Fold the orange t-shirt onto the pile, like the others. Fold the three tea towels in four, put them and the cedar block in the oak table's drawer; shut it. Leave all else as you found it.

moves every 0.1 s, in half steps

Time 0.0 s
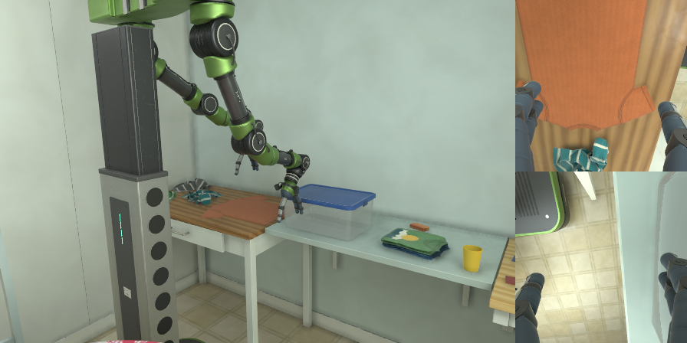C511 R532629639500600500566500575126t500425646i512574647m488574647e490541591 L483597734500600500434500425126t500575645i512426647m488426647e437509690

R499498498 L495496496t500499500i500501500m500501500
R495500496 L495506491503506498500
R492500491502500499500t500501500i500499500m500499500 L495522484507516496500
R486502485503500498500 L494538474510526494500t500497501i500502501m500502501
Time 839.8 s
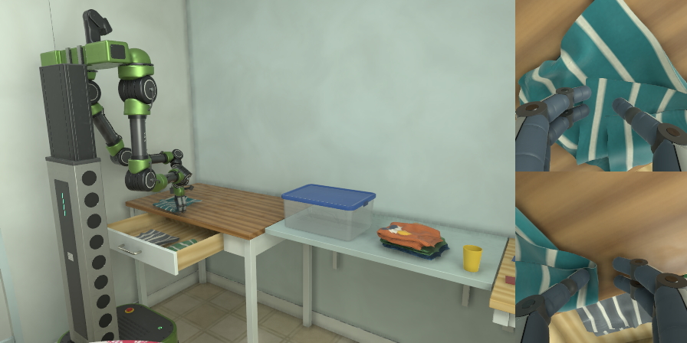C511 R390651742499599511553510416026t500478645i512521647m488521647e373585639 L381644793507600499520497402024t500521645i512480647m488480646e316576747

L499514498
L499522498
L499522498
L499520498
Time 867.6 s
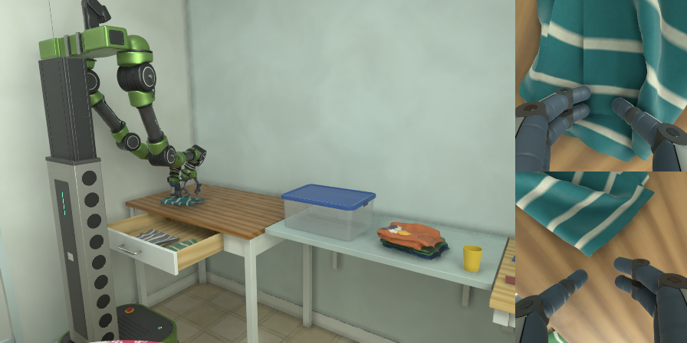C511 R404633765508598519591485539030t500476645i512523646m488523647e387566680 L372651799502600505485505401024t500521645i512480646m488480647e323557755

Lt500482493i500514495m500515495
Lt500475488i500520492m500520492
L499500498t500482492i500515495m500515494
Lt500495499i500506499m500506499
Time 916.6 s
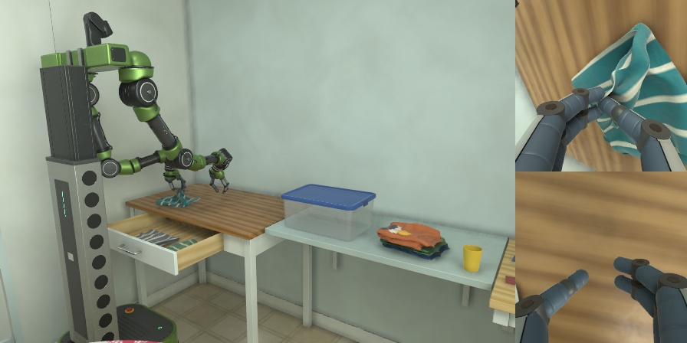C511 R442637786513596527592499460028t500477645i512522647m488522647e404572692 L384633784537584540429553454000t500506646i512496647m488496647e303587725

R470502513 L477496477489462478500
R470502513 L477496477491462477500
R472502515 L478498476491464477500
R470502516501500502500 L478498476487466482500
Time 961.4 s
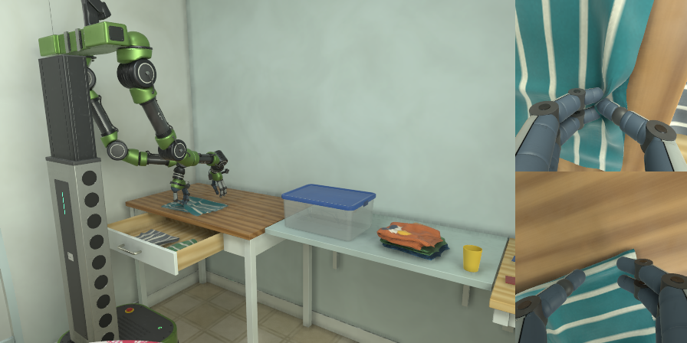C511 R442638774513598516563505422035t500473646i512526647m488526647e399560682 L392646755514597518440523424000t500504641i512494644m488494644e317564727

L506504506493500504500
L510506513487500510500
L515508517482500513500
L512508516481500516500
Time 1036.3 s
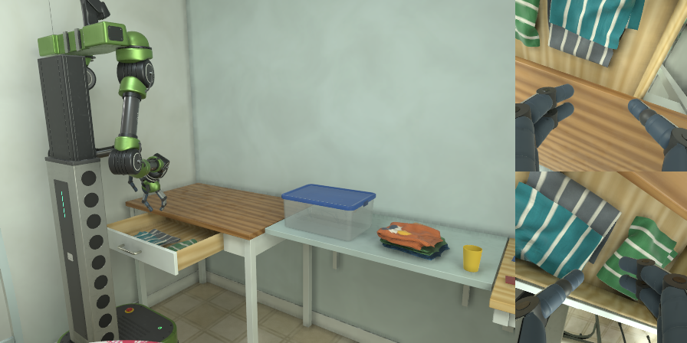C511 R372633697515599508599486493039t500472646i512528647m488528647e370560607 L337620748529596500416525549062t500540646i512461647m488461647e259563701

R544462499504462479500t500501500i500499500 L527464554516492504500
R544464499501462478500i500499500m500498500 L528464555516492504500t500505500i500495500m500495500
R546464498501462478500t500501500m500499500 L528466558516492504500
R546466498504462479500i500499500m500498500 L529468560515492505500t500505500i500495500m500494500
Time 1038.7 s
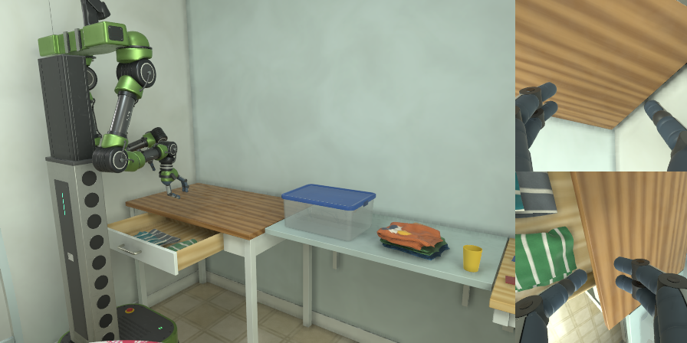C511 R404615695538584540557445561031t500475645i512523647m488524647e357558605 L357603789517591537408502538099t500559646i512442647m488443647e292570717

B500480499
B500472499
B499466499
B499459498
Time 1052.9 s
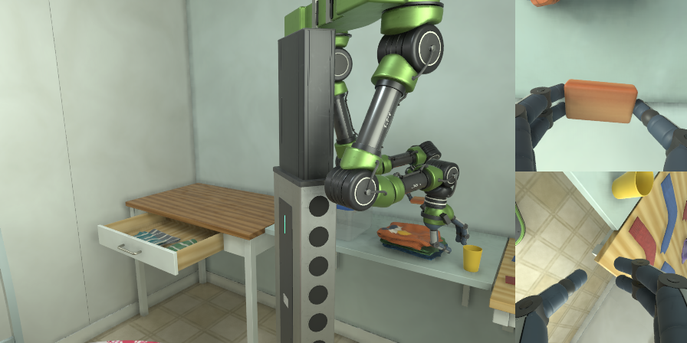C511 R647615518554584510582445515031t500475645i512523647m488524647e556558474 L676616648529595514432510572069t500542645i512455647m488456647e590567608

L471448440498478473500
L470450434497478472500
L469452428497478472500
L467454422497478472500
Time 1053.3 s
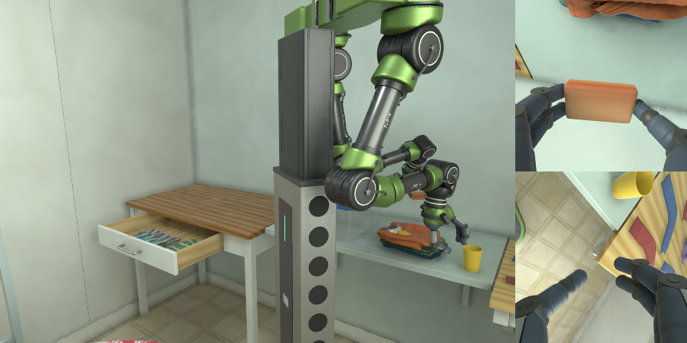C511 R647615518554584510582445515031t500475645i512523647m488524647e556558474 L672608637542589517426523563069t500542645i512455647m488456647e579569604

L466456416498478473500
L467462417498478473500
L474472441
L485486467498492489500
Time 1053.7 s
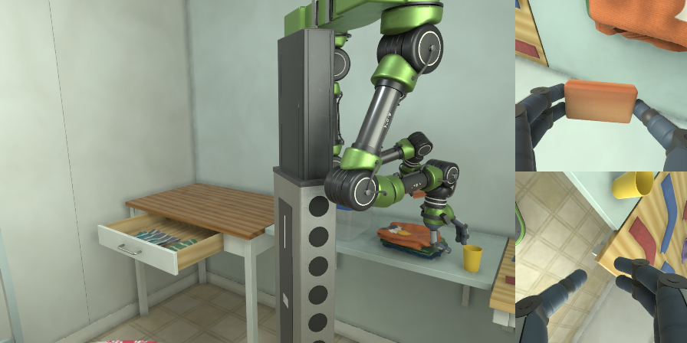C511 R647615518554584510582445515031t500475645i512523647m488524647e556558474 L667602625551583522423533554069t500542645i512455647m488456647e569570602

hold
hold
hold
hold
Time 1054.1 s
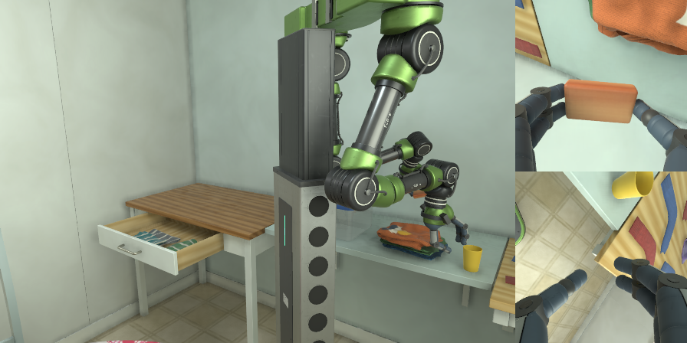C511 R647615518554584510582445515031t500475645i512523647m488524647e556558474 L667601624552583522423534554069t500542645i512455647m488456647e568570602

B498502503
B491506512
B481513525
B470520538
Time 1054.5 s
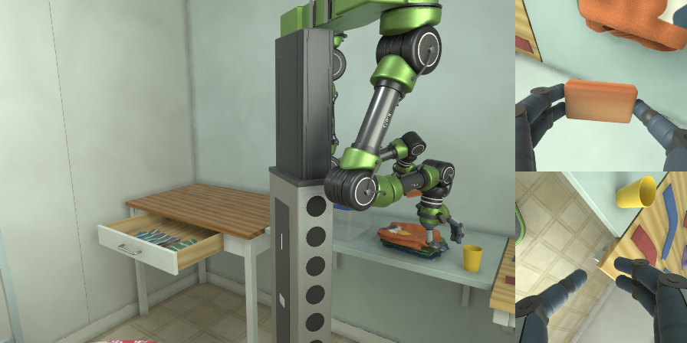C511 R644616523553584512582446518031t500475645i512523647m488524647e554558475 L659602630550583524420534550069t500542645i512455647m488456647e562570604

B461526549
L487496505 B453530559
B447534567
B444536571
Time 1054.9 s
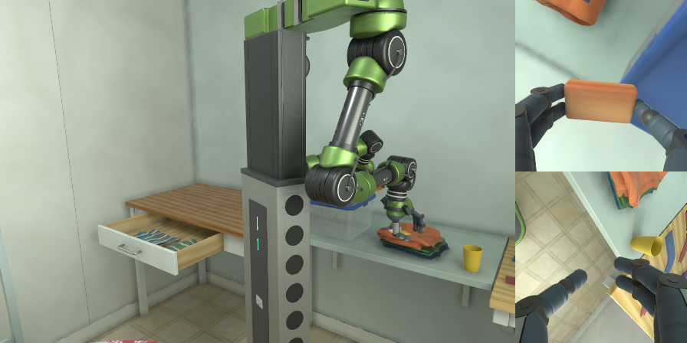C511 R625615542551584520578445531031t500475645i512523647m488524647e544557480 L624601650547583531414534538069t500542645i512455647m488456647e531570609

B442536573
B443535572
B446533569
B451531563
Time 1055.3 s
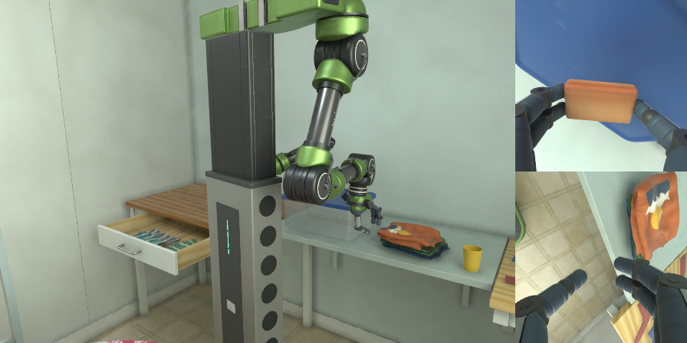C511 R594615564545584531569445548031t500475645i512523647m488524647e531558485 L568601669539583541408534517069t500542645i512455647m488456647e492570608

B458527554
B466522543
B476516531
B487509518
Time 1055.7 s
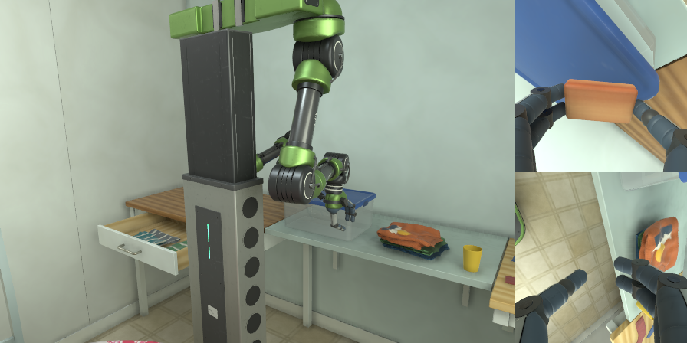C511 R576615571542583536563445555031t500475645i512523647m488524647e522558487 L538601673534582545406535507069t500542645i512455647m488456647e467570604

B495505507
B496510502
B492522502
B486535505
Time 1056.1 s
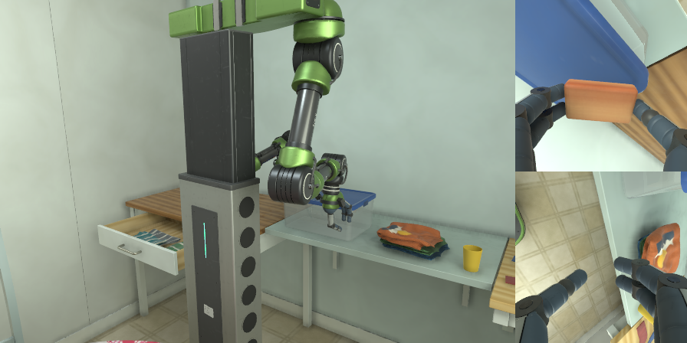C511 R573616574540584537563446556031t500475645i512523647m488524647e518558488 L535601675532583546406533506069t500542645i512455647m488456647e461570605

B480545507
B476554508
B474559509
B474561509
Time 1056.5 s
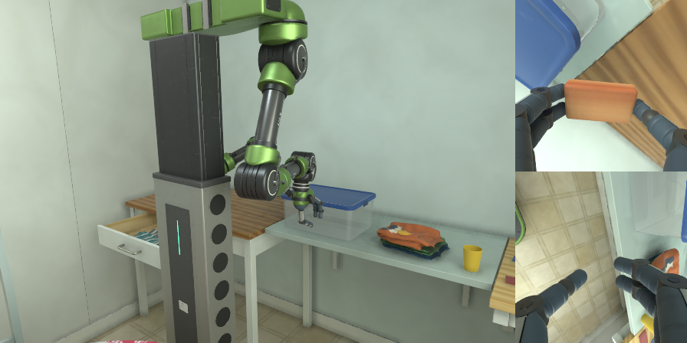C511 R546615585540584537561445557031t500475645i512523647m488524647e498557496 L505601685532583546406534503069t500542645i512455647m488456647e438570611

B474560509
B476557508
B479550508
B482542507
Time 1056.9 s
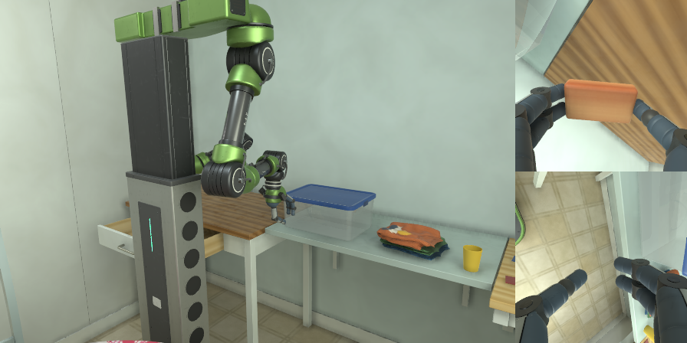C511 R523615595539584538560445559031t500475645i512523647m488524647e475558506 L479601694531583547406534501069t500542645i512455647m488456647e413570619

B486532505
B491521503
hold
B499505501
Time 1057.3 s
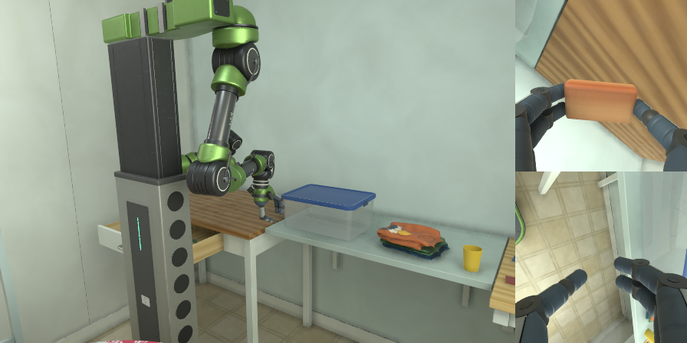C511 R514615598539584538559445559031t500475645i512523647m488524647e465558509 L470601697531583547406535500069t500542645i512455647m488456647e402570622

B500510500
B499519501
B498527501
B497535502
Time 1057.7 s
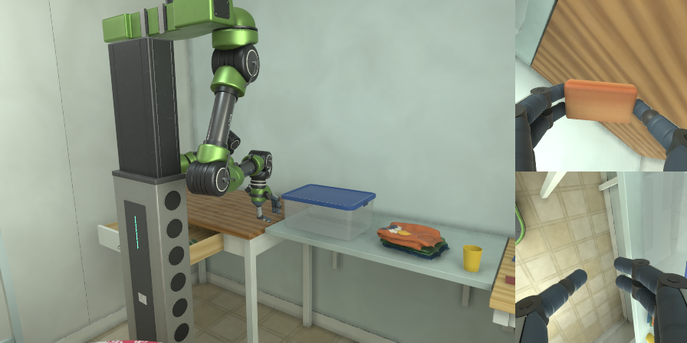C511 R509615602538584539559445559031t500475645i512523647m488524647e461558513 L465601701530583548406534500069t500542645i512455647m488456647e397570626

B497543502
B496549502
B496554502
B495558502
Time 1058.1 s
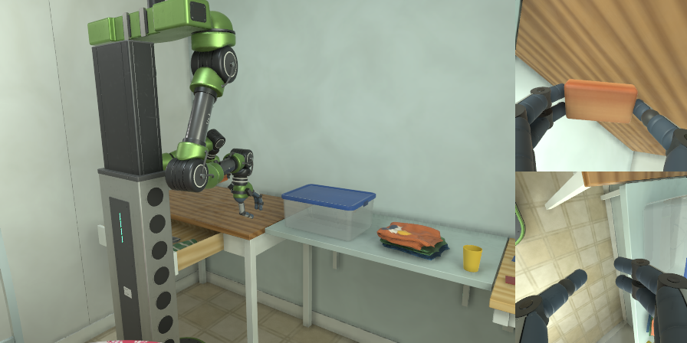C511 R494615614538584539559445560031t500475645i512523647m488524647e445558525 L449601712530583548406534500069t500542645i512455647m488456647e381570637

B495562502
B495566502
B495569503
B494572503
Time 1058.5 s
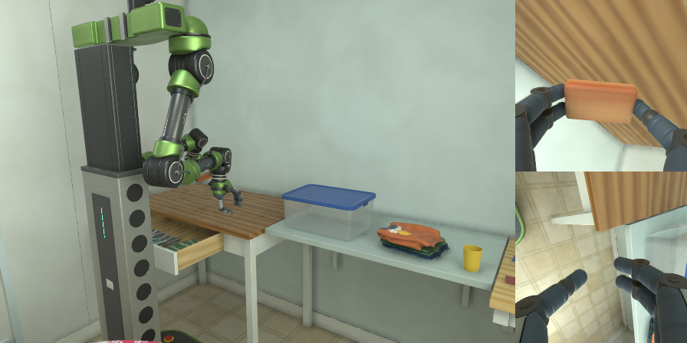C511 R469615632538584539558445560031t500475645i512523647m488524647e423558541 L423601730529583548406534499069t500542645i512455647m488456647e358570652

B494573503
B495573503
B495572503
B495570503
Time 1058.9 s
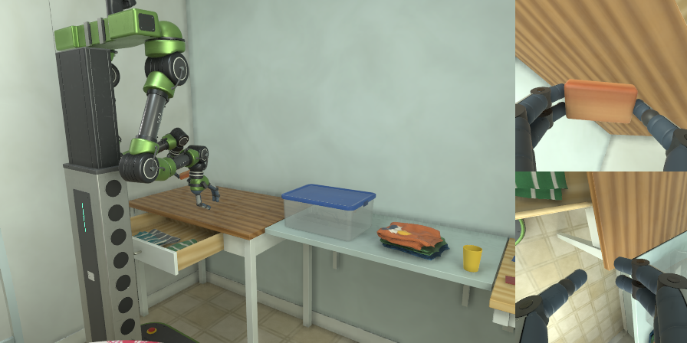C511 R446615648538584539558445560031t500475645i512523647m488524647e399558558 L400601745529583548406534498069t500542645i512455647m488456647e333570669

B494568503
B495564503
B495561502
B496556502
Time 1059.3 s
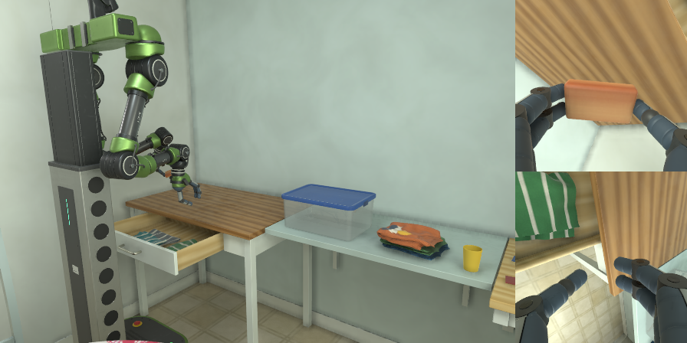C511 R423615664538584540557445561031t500475645i512523647m488524647e377558574 L376601761529583548406534497069t500542645i512455647m488456647e310570684

B496551502
B497544502
B497538502
B497531501
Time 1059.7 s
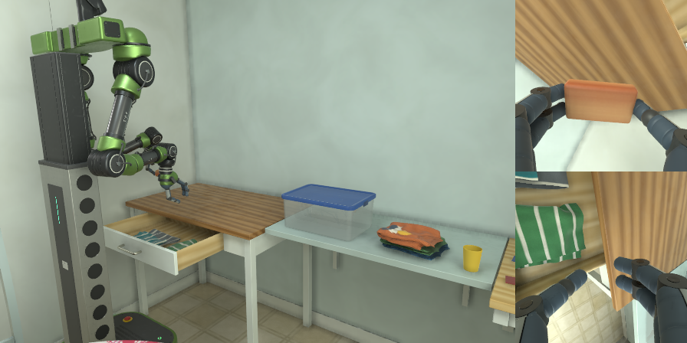C511 R406615676537584540557445561031t500475645i512523647m488524647e362558584 L358601773529583548406534497069t500542645i512455647m488456647e294570695

B498523501
B499515500
B500508501
hold
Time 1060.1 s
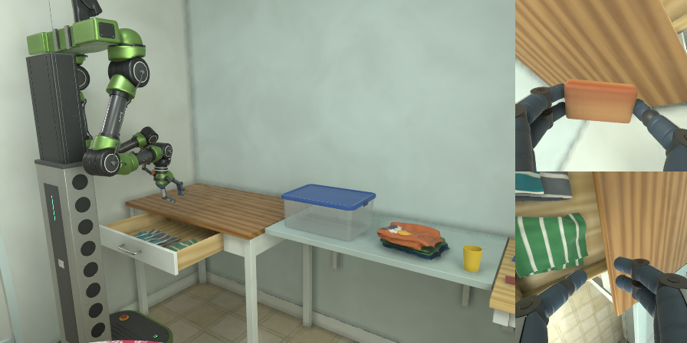C511 R401615679537584540557445561031t500475645i512523647m488524647e355558589 L353601776529583548406534497069t500542645i512455647m488456647e288570699

hold
hold
hold
hold
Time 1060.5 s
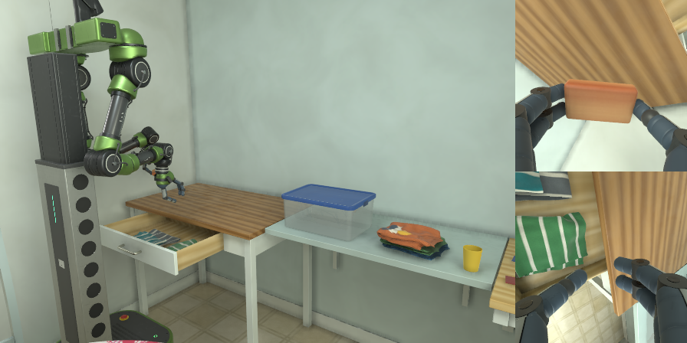C511 R402615679537584540557445561031t500475645i512523647m488524647e356558589 L354601776528583549406534497069t500542645i512455647m488456647e288570699

R464514498497500502500 L474516480495490496500
R433528493494498506500i500499500m500498500 L451534462489482493500
R408542490491498508500t500501500m500499500 L435550446485474490500
R401544487491498508500 L433556442484472489500
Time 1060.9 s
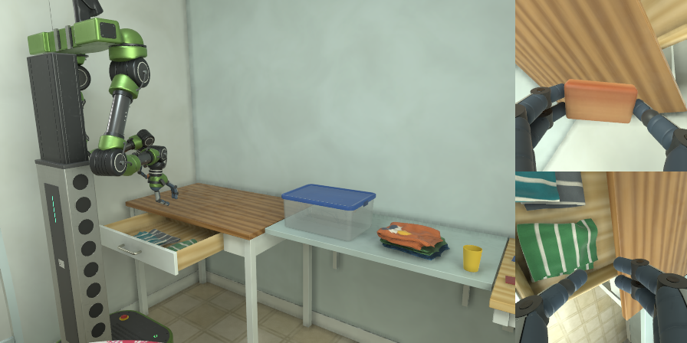C511 R392620678535586537558449563029t500476645i512522647m488523647e363557585 L347607770527584546408537485069t500542645i512455647m488456647e283569695

R400546485490498511500 L436560443484470489500
R405546485490498511500i500499500m500499500 L439562448483470487500
R407548485490498511500t500501500 L443564452483470487500
R409548484490498511500 L448566456481470488500
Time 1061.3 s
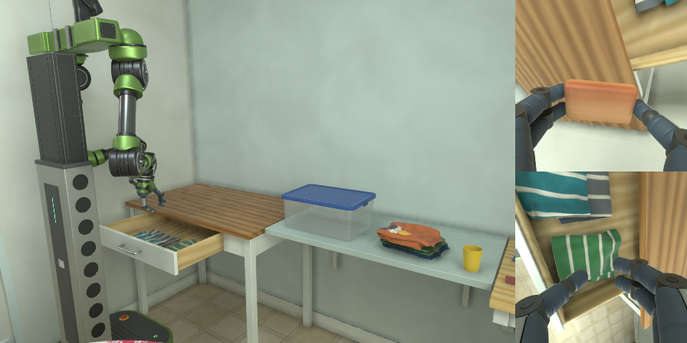C511 R376628676530590533560456567028t500477645i512521647m488522647e378557584 L337617762525587543415541467069t500542645i512455647m488456647e274568687

R411548483490496511500 L455568459482470490500
R414550481490496511500 L461570463482470490500
R415552479490496511500 L466574467481472495500
R416552476489496509500 L471576471479474503500
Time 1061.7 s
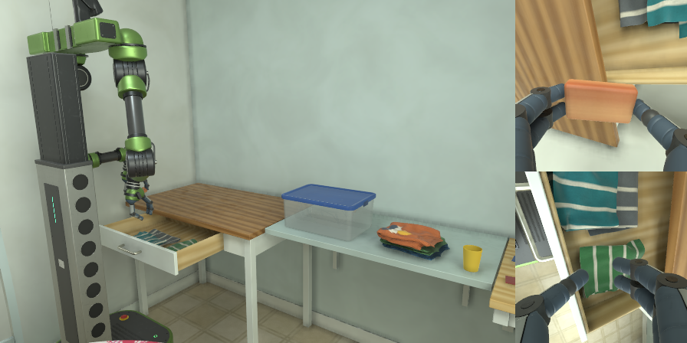C511 R361636673525593528561462570027t500477645i512521647m488522647e390559591 L331629756523590538424541449069t500542645i512455647m488456647e271567682

R413554475489496509500 L475580473477476509500
R414554472489496509500i500499500m500499500 L476584475476476510500
R416554473492496510500t500501500 L479586477476474510500
R423554472492496510500 L482586481476474510500
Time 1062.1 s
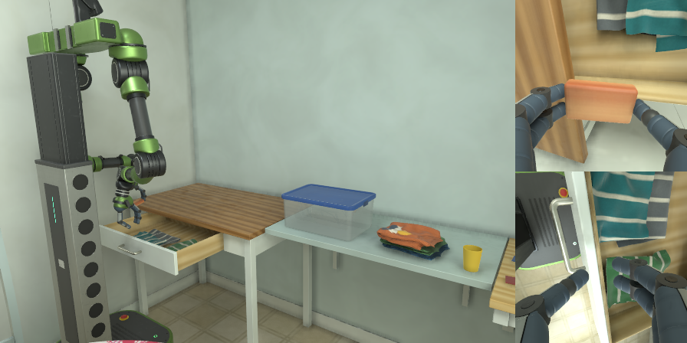C511 R347645668520595524561469573026t500478645i512521647m488521647e395562601 L327643751513595528431529434069t500542645i512455647m488456647e274568684

R435552474492496510500 L486582485477476512500
R449548477491496508500m500499500 L489576490477478512500
R464544479 L494568494480484510500
R474542483 L496564498485490509500
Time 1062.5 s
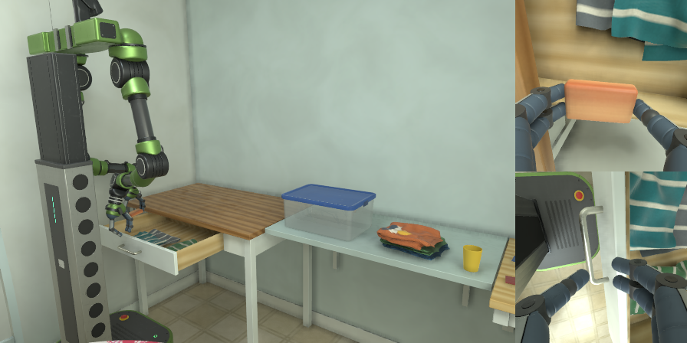C511 R339653665517597520560474576025t500478645i512520647m488520647e396564608 L325656749504599517438516423069t500542645i512455647m488456647e281569691

R481540484500498500500 L498558497488496507500
R482538485503500498500i500499500 L499556498490500506500
R485536486t500501500 L499552498491500505500
R486536488503500498500 L499550498492500507500
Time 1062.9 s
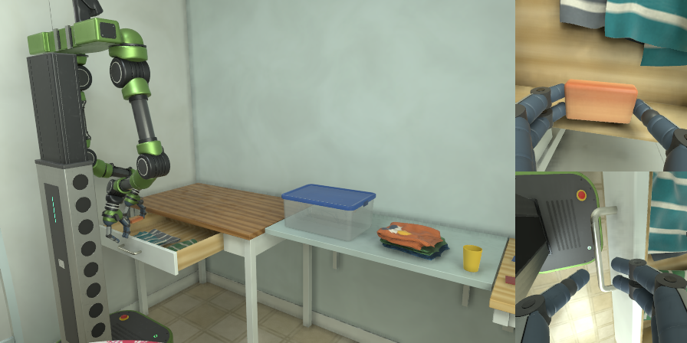C511 R336660662518596521560472575024t500478645i512520647m488520647e396565612 L325666749500599511438509422069t500542645i512455647m488456647e286570697

R488534488503500498500 L499546498492500507500
R489532490505500497500m500499500 L500544500492500507500
R493528492 L500540500492500507500
R495524496503500498500 L500536500491500505500
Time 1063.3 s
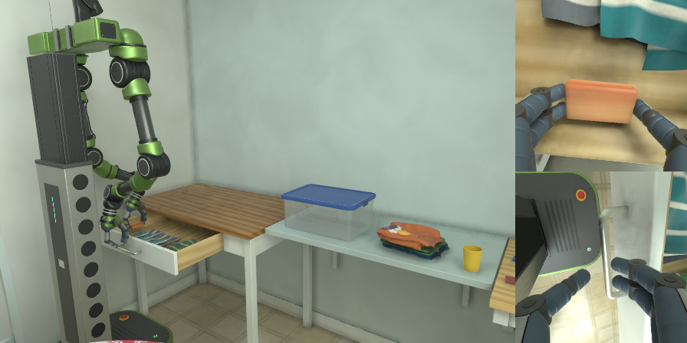C511 R335665661519595523559470575023t500479645i512519647m488519647e395566615 L325673749496600506438503422069t500542645i512455647m488456647e291569703

R498518497 L500522500493500504500
hold
L499502498
hold
hold
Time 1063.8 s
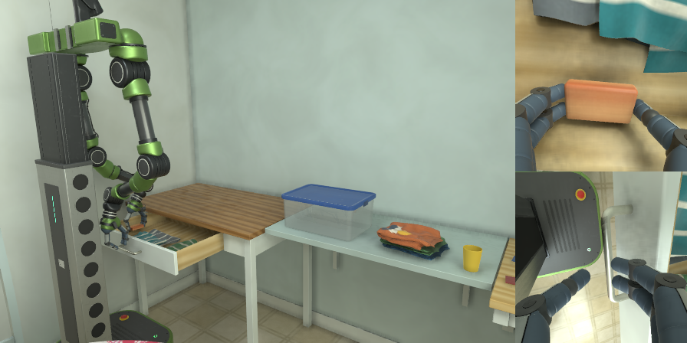C511 R335667661520595524559469574023t500479645i512519647m488519647e394566616 L324675749495600504438500422069t500542645i512455647m488456647e294569707

hold
L499506498
L499514498
L499520498
L500520500
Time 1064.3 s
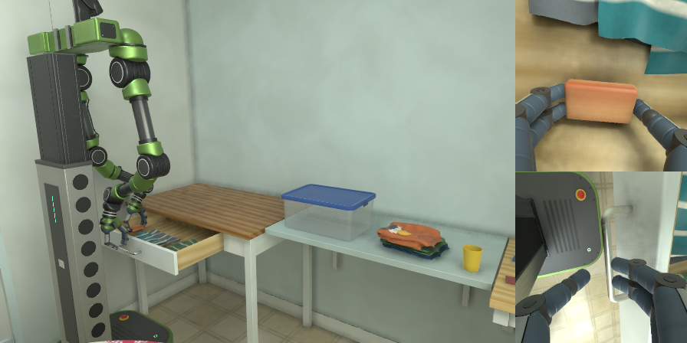C511 R335667661519595524559469574023t500479645i512519647m488519647e394566616 L325677749495600504438500422069t500542645i512455647m488456647e295569708

L499518498
L499514498
L500512500
L499510498
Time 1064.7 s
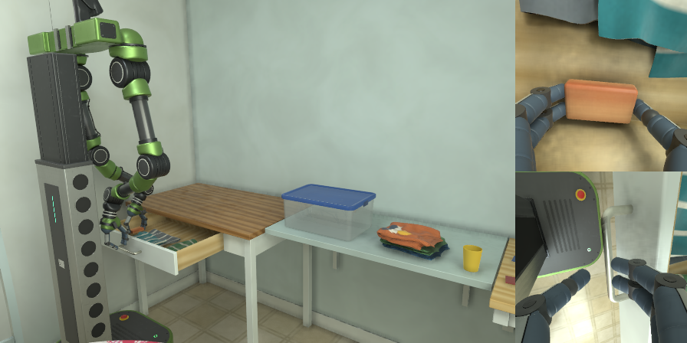C511 R335667661519595524559469574023t500479645i512519647m488519647e394566616 L325680749495600504438500422069t500542645i512455647m488456647e297568710

L500508500
L499506498
L500504500
hold
